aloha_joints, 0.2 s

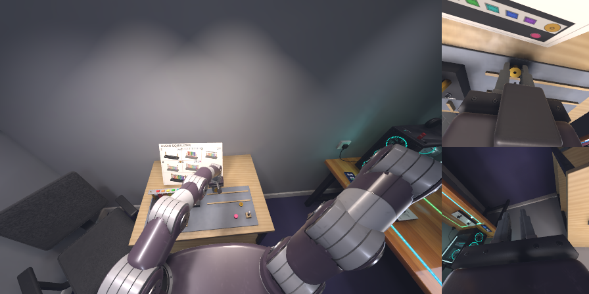R joints 60 23 27 131 0 -22 -45, 221 -466 213, 18 -31 -93, 28 92 -26, 22. L joints -24 85 20 28 0 47 24, 540 -22 25, 0 1 -100, 1 -100 -1, 25. Torso joints 898. Base. Camera 25 -10 928, 72 -6 -70, -9 -100 0
[-0.415, 1.483, 0.353, 0.491, -0.006, 0.817, 0.425, 0.26, 1.046, 0.398, 0.472, 2.283, 0.003, -0.384, -0.788, 0.23, 0.898, 0.000, 0.000, 0.000]

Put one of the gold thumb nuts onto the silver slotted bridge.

[-0.405, 1.431, 0.382, 0.521, 0.005, 0.809, 0.416, 0.00, 1.046, 0.398, 0.472, 2.283, 0.003, -0.384, -0.788, 0.23, 0.898, 0.000, 0.000, 0.000]
